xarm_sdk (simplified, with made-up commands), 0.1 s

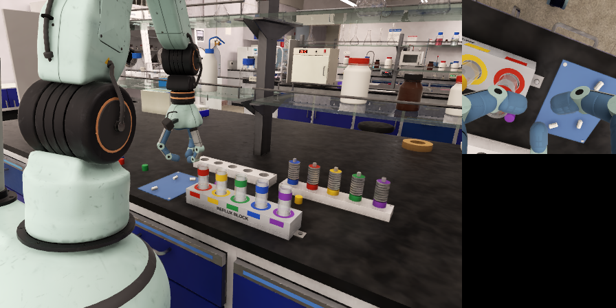R 287 87 935, 0 -1 -100, 18 98 -1, 26, tips 0 -21 133, 18 11 133, -18 10 132. Base. Camera -284 -437 1205, 79 53 -31, 56 -83 2
arm.set_servo_cartesian([287.4, 86.5, 934.8, -179.5, 0.4, 169.5])
arm.set_gripper_position(154)
arm.move_thumb(0.0, -21.2, 132.9)
arm.move_index(17.9, 10.6, 132.9)
arm.move_middle(-18.0, 10.1, 132.4)
base.move(0.0, 0.0, 0.0)

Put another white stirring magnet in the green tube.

arm.set_servo_cartesian([282.7, 134.7, 921.8, -180.1, 0.1, 170.0])
arm.move_index(17.8, 10.5, 132.9)
arm.move_middle(-19.0, 10.8, 132.5)
